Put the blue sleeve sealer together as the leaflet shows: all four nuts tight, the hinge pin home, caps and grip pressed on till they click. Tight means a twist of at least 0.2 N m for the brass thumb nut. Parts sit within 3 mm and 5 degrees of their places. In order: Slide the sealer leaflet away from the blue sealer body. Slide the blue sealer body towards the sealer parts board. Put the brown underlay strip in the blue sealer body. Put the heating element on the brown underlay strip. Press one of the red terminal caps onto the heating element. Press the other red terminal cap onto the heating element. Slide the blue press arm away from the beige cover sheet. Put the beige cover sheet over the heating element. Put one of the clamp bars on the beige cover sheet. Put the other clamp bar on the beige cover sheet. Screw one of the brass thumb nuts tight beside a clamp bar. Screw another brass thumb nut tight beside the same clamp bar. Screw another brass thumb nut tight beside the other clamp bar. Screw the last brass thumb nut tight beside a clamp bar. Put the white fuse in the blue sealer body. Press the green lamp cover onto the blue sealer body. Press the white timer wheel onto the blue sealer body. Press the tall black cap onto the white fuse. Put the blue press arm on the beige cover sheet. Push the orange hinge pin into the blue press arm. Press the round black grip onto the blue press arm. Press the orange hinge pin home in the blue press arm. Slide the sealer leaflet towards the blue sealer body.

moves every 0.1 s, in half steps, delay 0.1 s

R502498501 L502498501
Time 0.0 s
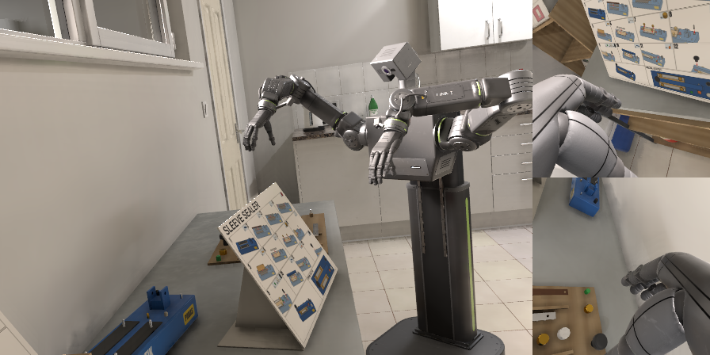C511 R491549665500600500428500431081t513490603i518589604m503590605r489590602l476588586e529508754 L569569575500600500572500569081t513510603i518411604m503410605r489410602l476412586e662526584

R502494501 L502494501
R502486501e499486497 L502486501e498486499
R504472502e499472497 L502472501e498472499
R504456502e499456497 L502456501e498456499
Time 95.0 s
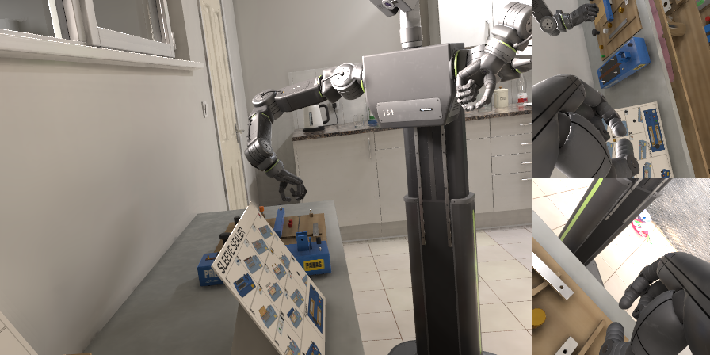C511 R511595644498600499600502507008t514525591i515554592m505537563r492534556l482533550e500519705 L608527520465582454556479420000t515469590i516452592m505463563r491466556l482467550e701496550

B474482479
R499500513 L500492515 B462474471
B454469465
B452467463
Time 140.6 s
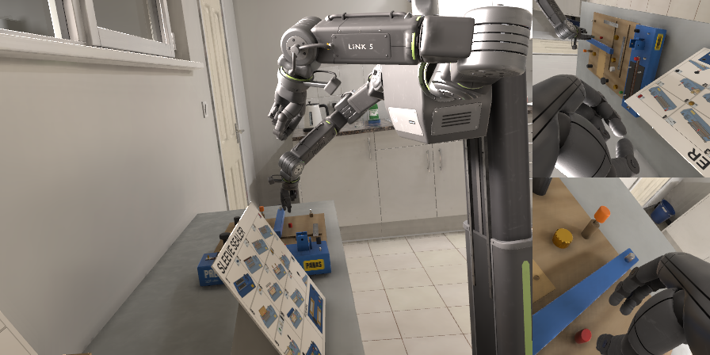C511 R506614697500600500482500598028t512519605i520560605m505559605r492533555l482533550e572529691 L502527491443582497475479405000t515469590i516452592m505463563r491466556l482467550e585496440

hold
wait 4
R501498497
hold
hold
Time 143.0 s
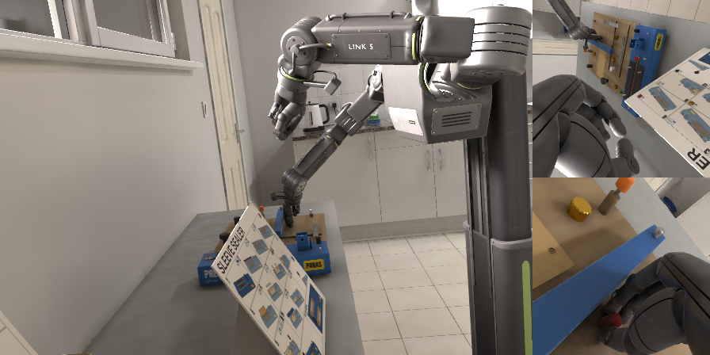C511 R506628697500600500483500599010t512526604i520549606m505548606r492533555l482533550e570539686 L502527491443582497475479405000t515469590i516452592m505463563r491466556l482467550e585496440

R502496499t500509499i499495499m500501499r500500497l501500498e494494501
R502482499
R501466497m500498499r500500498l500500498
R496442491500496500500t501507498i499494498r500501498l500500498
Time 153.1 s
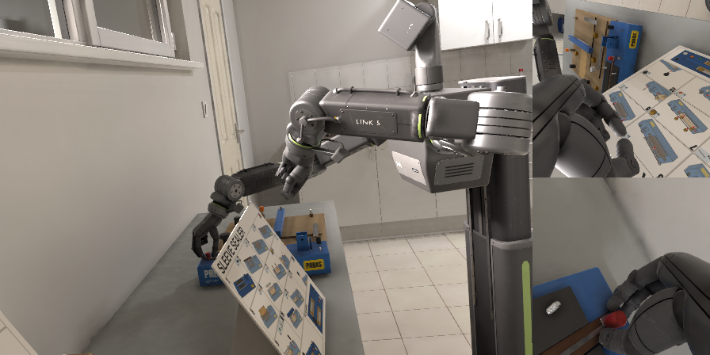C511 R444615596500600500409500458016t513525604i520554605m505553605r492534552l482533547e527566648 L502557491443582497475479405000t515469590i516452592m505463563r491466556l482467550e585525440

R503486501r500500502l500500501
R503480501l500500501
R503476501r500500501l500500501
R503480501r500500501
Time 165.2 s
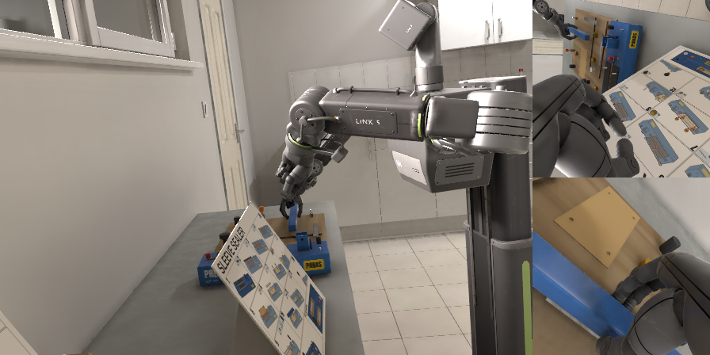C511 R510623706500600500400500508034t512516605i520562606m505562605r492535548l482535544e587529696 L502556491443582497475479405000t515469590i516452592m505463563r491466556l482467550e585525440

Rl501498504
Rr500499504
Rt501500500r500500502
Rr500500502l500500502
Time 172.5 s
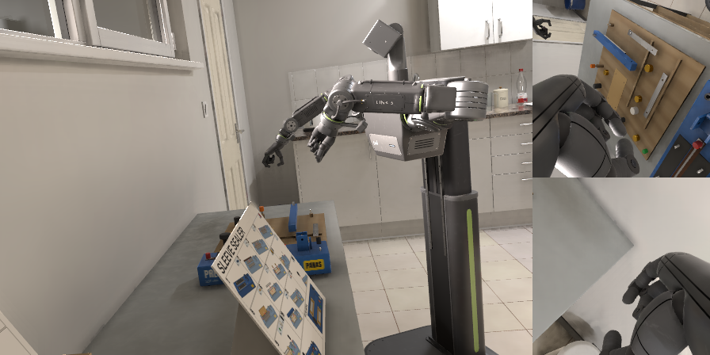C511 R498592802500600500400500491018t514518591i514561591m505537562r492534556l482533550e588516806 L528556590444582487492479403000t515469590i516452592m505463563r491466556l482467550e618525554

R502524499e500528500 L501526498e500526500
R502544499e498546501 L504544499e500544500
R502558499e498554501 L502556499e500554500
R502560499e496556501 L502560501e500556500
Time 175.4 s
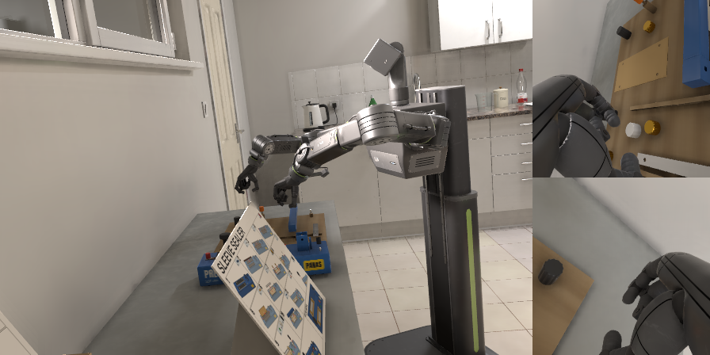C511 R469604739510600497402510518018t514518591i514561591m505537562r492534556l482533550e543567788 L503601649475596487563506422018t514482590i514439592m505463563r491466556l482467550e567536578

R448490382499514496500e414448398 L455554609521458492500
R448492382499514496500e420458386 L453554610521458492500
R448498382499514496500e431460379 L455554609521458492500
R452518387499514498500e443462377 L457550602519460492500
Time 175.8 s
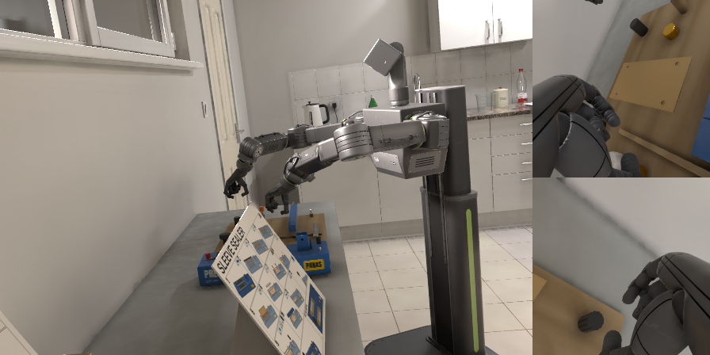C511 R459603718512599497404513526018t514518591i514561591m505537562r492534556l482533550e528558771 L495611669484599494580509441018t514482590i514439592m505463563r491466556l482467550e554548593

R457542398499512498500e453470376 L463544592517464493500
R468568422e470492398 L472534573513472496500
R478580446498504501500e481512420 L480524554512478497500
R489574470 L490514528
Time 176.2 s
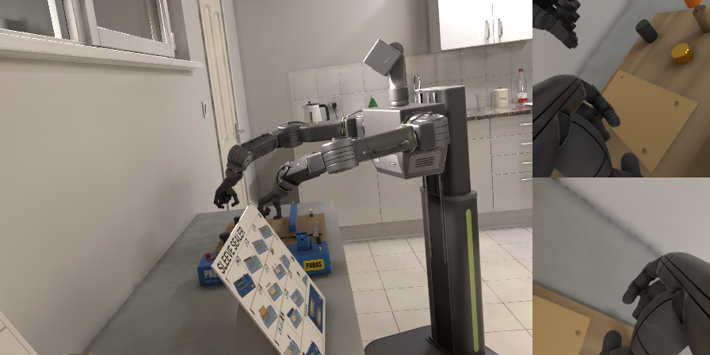C511 R451609700514599496407515533018t514518591i514561591m505537562r492534556l482533550e519552750 L488619685491600501591509460018t514482590i514439592m505463563r491466556l482467550e547558610

R497560482 L495506512
R502536491
L502498499
hold
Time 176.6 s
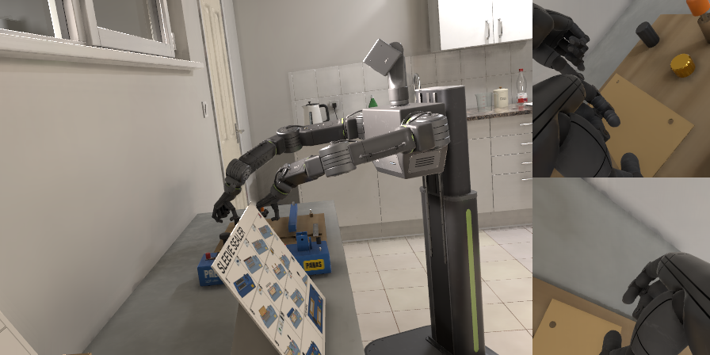C511 R449620696514599495407515534018t514518591i514561591m505537562r492534556l482533550e518556744 L486621689491600503594509466018t514482590i514439592m505463563r491466556l482467550e546560615

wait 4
R502498499 L503498497
hold
L501498498
L501498498
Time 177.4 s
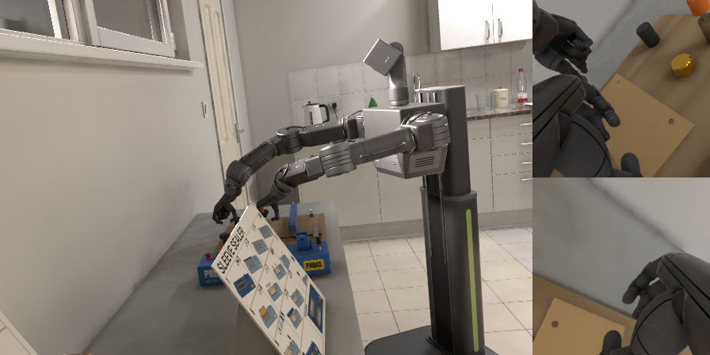C511 R449621696514599495407515534018t514518591i514561591m505537562r492534556l482533550e518556744 L486621689491600503593510466018t514482590i514439592m505463563r491466556l482467550e546560614

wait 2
R504512499 L504512499
R506528500 L504528499
R506546500 L504546501501500502500
R506554500 L504554501
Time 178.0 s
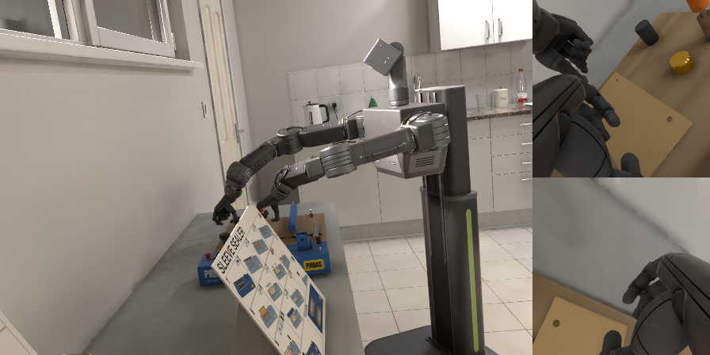C511 R449623696514599495407515533018t514518591i514561591m505537562r492534556l482533550e518557743 L486623689491600503593510466018t514482590i514439592m505463563r491466556l482467550e547561615

R504546499 L504548499
R504532499 L504534499
R504516499501500502500 L501516498
L504506499
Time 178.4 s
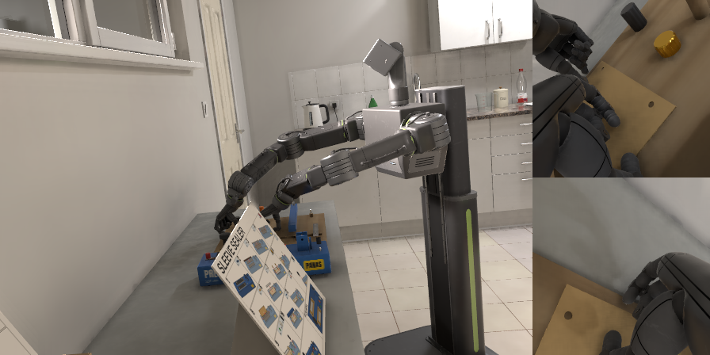C511 R450631696514599495407515534018t514518591i514561591m505537562r492534556l482533550e518562742 L486631689490599504593510466018t514482590i514439592m505463563r491466556l482467550e547567616

hold
hold
hold
R506500500i500500501 L498500499t500501501
R508500500 L494500500
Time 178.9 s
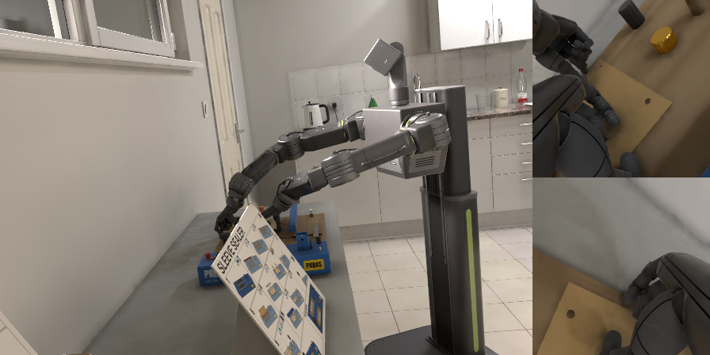C511 R450632696513599495407514534018t514518591i514561591m505537562r492534556l482533550e518562742 L486632689490599504593510466017t514481590i514439592m505463563r491466556l482467550e547568616

R510500499 L491500498t500501501
R512500499 L491500498
Ri499499501 L493502498
R510502499 L494502500
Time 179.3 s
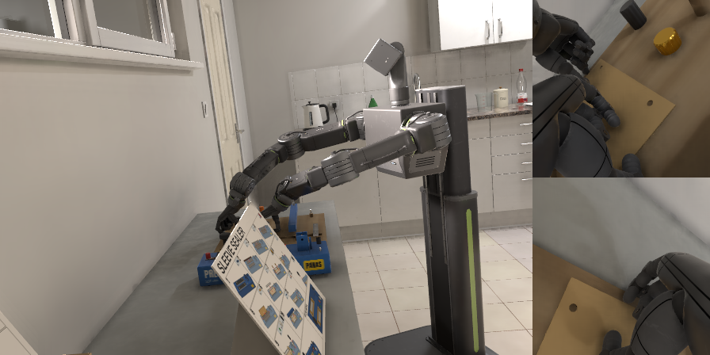C511 R451632696513599495407514534019t514518591i514563592m505537562r492534556l482533550e518562743 L485632689491599504593510466019t515483591i514439592m505463563r491466556l482467550e547568617

Le497496509
Ri500496500
R506504500i500495500 Lt498498500
Ri500494500 Lt498497500
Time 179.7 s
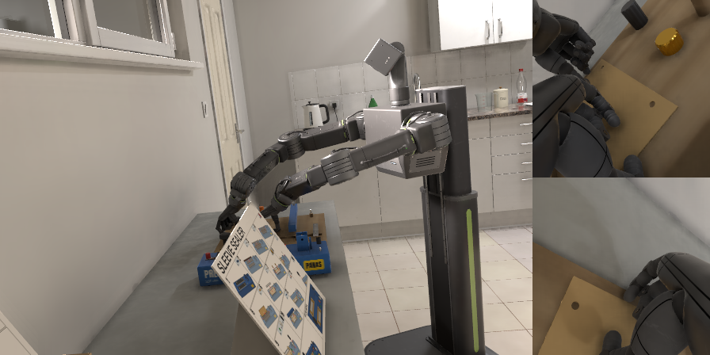C511 R451631696513599495407514533020t514518591i514564592m505537562r492534556l482533550e518562743 L485632689491599504594510466021t515484591i514439592m505463563r491466556l482467550e547567617

Lt498496499
Ri500493499
R506500500i500492499 L498500499t498495499
R506496500 L496494499
R506490500i501491498 L496490499t498494499
R506486498 L498484499
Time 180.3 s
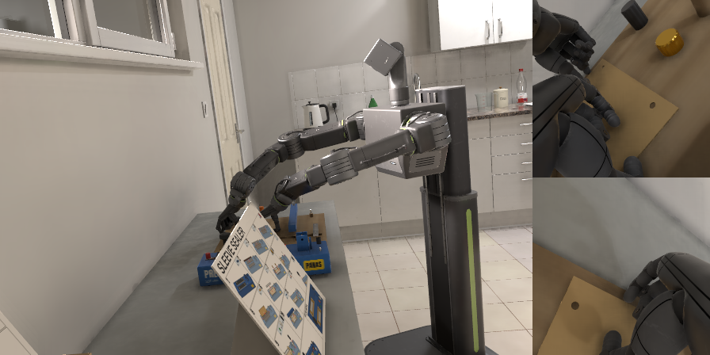C511 R451631696513599495407514533020t514518591i513564593m505537562r492534556l482533550e518562744 L484631689491600504594510466021t514485592i514439592m505463563r491466556l482467550e547567617

R508484498i501490497e497488497 L500482500t498492498
R508484498i501489496 L500482500t499492497
Lt499491497
Ri502488496 L498492499t500491496
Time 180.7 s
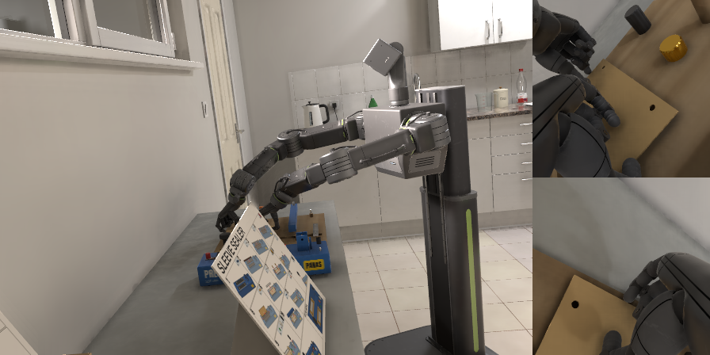C511 R451629696513599495407514534020t514518591i513564593m505537562r492534556l482533550e518560744 L485629689490599504593510466021t513485592i514439592m505463563r491466556l482467550e547565617

Ri502488495 Lt500490496
Ri502487495
Lt500489496
R509498495i502487495
R509490495i502486495e500492494 L498488499e499490504
R509476495e500478494 L498472499e499474504
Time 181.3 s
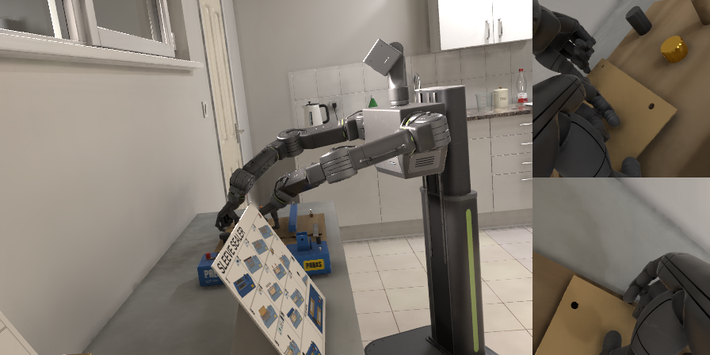C511 R451628697513599495407514534019t514518591i513563592m505537562r492534556l482533550e518559744 L485629689490599504593510466021t513485591i514439592m505463563r491466556l482467550e547565617

R509456495i502486494e500458494 L498452499e499456504
R509442495i502485494e498446494 L498438499t501490497e499444504
R509432495e499440496 L498428499e499438502
R509430495e499440496 L498426499e499436502
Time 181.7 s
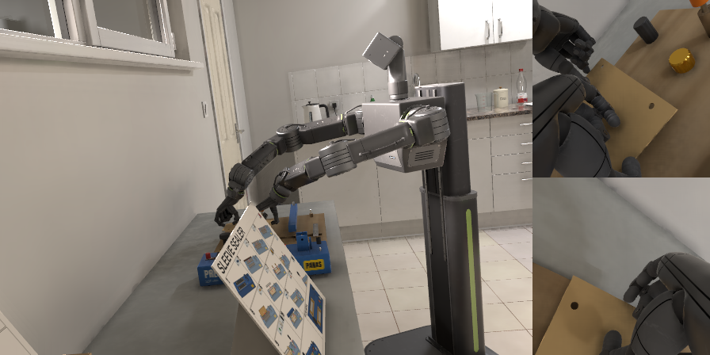C511 R451622696513599495407514534019t514518591i513563592m505537562r492534556l482533550e518553744 L485623689491599504593510466021t513485591i514439592m505463563r491466556l482467550e547559617

R510434497i502485494e499442496 L498430499e499438502
R509446495e500448494 L498442499e500444506
R509464495e500460492 L496460499t499489497e500458508
R509482495i502485494
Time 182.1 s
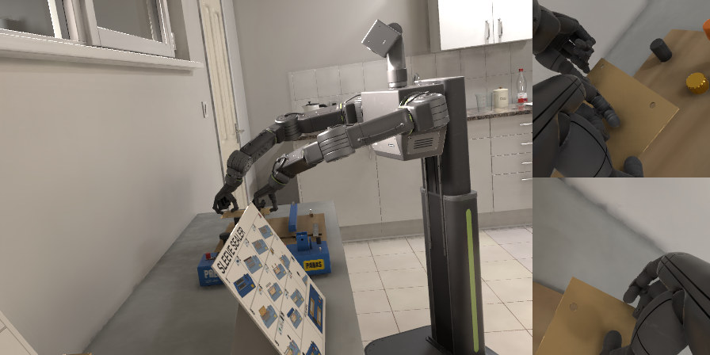C511 R451611697513599495407514534018t514518591i514562591m505537562r492534556l482533550e518542744 L485611689490599504593510466021t515485591i514439592m505463563r491466556l482467550e547548616

hold
Ri503485494 Lt498488496
Lt498488496
hold
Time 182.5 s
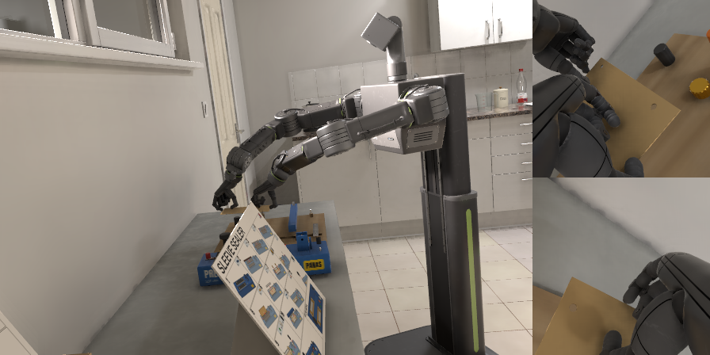C511 R451608697513599495407514534018t514518591i514561591m505537562r492534556l482533550e518539744 L485609689491599504593510466022t514486592i514439592m505463563r491466556l482467550e547545617

Ri502485494
B500502500
B502508501
L497494497 B505518502
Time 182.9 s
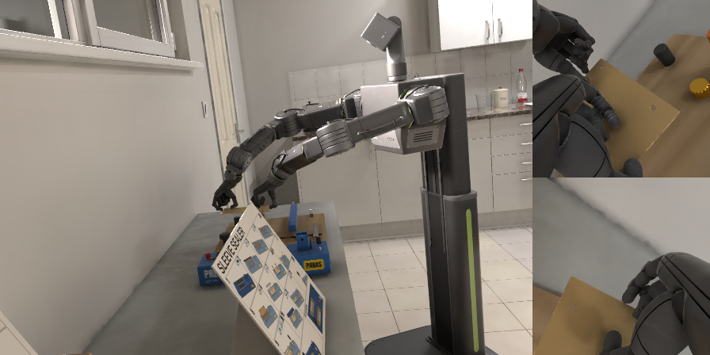C511 R451608696513599495407514534018t514518591i515561591m505537562r492534556l482533550e518539744 L485609689491599504593510466022t514486592i514439592m505463563r491466556l482467550e547545616

B509529504
R509500487502500499500 B512540505
B514549506
Ri501486494 B515557507
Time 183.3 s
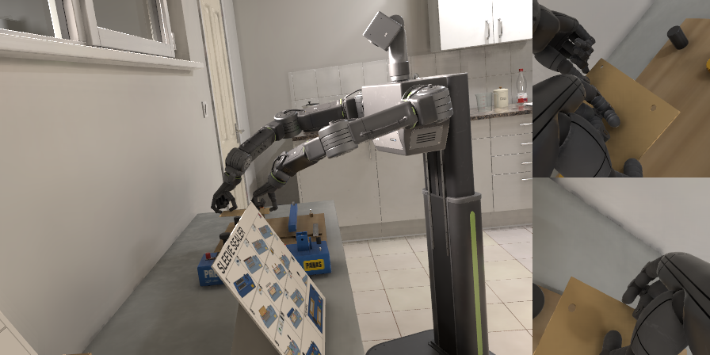C511 R451608684513599495407514533018t514518591i514560591m505537562r492534556l482533550e517539731 L485609677491599503594510467022t514486592i514439592m505463563r491466556l482467550e547545604

B517562508
B518566508
B519568508
Ri502486495 B519567508
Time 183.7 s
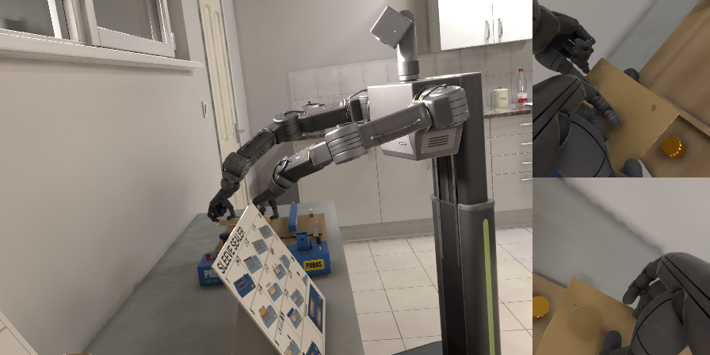C511 R451608654513599496406514531018t514518591i514560591m505537562r492534556l482533550e516539703 L485609648490599503595510469022t513486592i514439592m505463563r491466556l482467550e549545577

B518565508
B517561507
B515555506
B513547506
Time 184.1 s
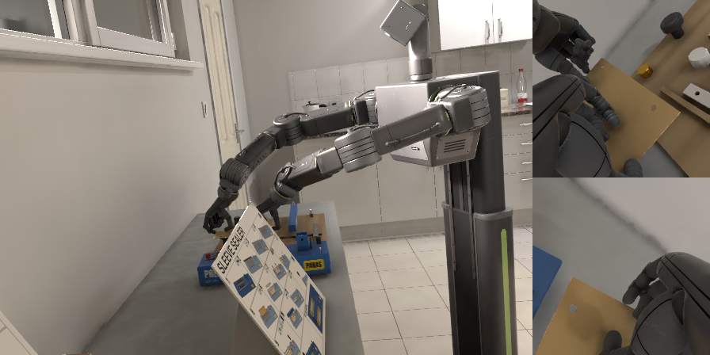C511 R451608622513599496405514529018t514518591i514560591m505537562r492534556l482533550e516539673 L486609616490599503595510471022t513486592i514439592m505463563r491466556l482467550e552545547

B510537505
B508527503
B505516502
hold
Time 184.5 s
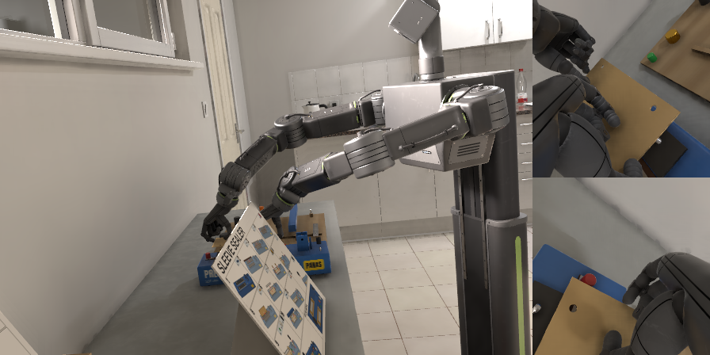C511 R452608602513599497405514528018t514518591i514560591m505537562r492534556l482533550e516539655 L487609597490599504596510472022t513486592i514439592m505463563r491466556l482467550e553545529

Ri502487495
Lt500487496
hold
hold
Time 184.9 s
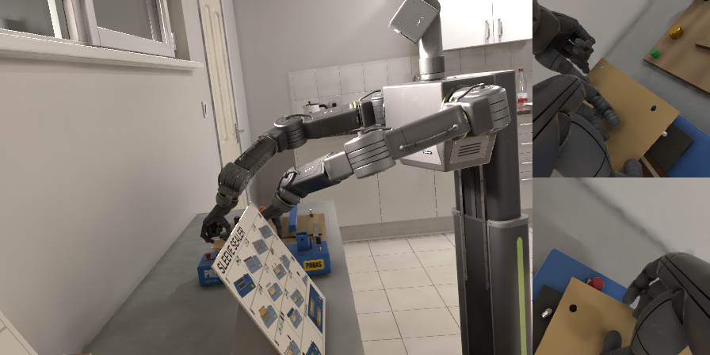C511 R452608601513599496405514527018t514518591i514560591m505537562r492534556l482533550e516539653 L487609596490599503596510472022t513486592i514439592m505463563r491466556l482467550e554545528

hold
Lt500487495
hold
hold
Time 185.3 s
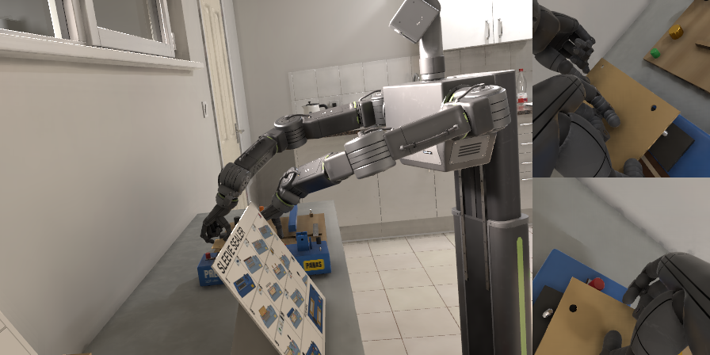C511 R452608601513599496405514527018t514518591i514561591m505537562r492534556l482533550e516539653 L487609596490599503596510472022t514486592i514439592m505463563r491466556l482467550e554545528

Lt500487496
hold
hold
R511502493 L497496495t500487496
R510504490502500498500 L498498492500500500500
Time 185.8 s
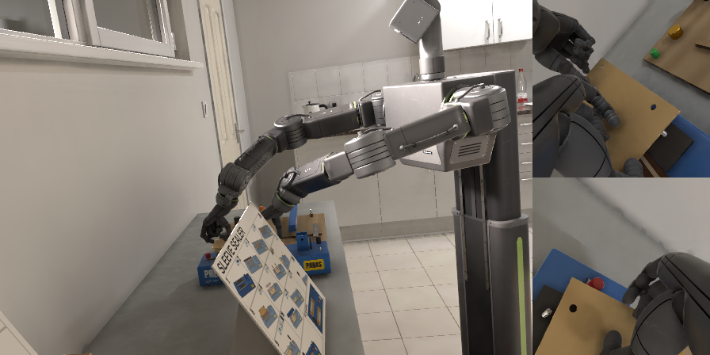C511 R452608601513599496405514527018t514518591i514561592m505537562r492534556l482533550e516539653 L487609596490599503596510472022t514486592i514439592m505463563r491466556l482467550e554545528

R511508485 L499500488
R512508481501500496500i502488495 L501504485502500498500t500487496
R512512481 L500506484
R513512483502500498500 L499508486502500498500
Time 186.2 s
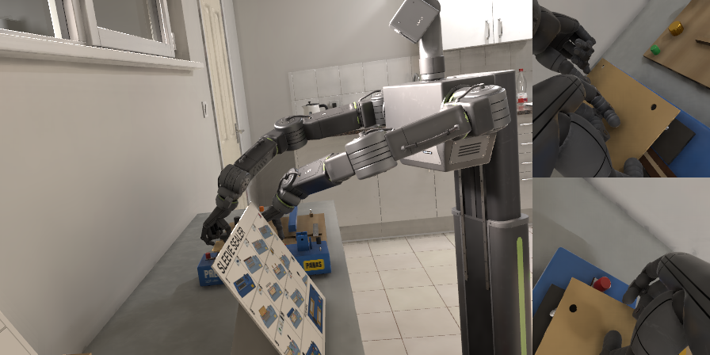C511 R453610599515599497405515527018t514518591i514560591m505537562r492534556l482533550e516540651 L487610594491600503596509473022t514486592i514439592m505463563r491466556l482467550e554545526

R511514487 L500508490
R510514490 L499508494
hold
L498502498
